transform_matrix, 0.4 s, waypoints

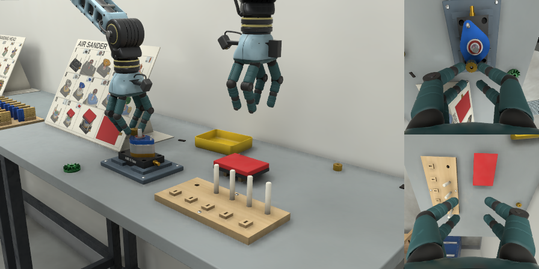R 424 -262 1069, 0 0 -100, 100 5 0, 44, tips 18 -30 131, 19 30 131, -19 31 131, -19 -31 131. L 343 52 972, 0 1 -100, -100 8 0, 19, tips 18 18 131, 19 -18 131, -19 -17 131, -19 17 130. Base. Camera -238 -785 1258, 67 68 -29, 71 -70 -1
right matrix: -0.046 0.999 -0.002 0.424 0.999 0.046 0.003 -0.262 0.003 -0.002 -1.000 1.069; gripper: 0.044; thumb: 0.018 -0.030 0.131; index: 0.019 0.030 0.131; middle: -0.019 0.031 0.131; ring: -0.019 -0.031 0.131
left matrix: -0.078 -0.997 0.003 0.343 -0.997 0.078 0.005 0.052 -0.006 -0.003 -1.000 0.972; gripper: 0.019; thumb: 0.018 0.018 0.131; index: 0.019 -0.018 0.131; middle: -0.019 -0.017 0.131; ring: -0.019 0.017 0.130
base: 0.000 0.000 0.000

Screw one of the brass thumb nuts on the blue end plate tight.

right matrix: -0.046 0.999 -0.002 0.424 0.999 0.046 0.001 -0.262 0.001 -0.001 -1.000 1.069; thumb: 0.019 -0.031 0.131; index: 0.019 0.031 0.131
left matrix: -0.382 -0.924 0.004 0.349 -0.924 0.382 0.005 0.051 -0.007 -0.002 -1.000 0.972; gripper: 0.000; thumb: 0.018 0.005 0.127; index: 0.019 0.000 0.124; middle: -0.019 0.001 0.124; ring: -0.019 0.000 0.124
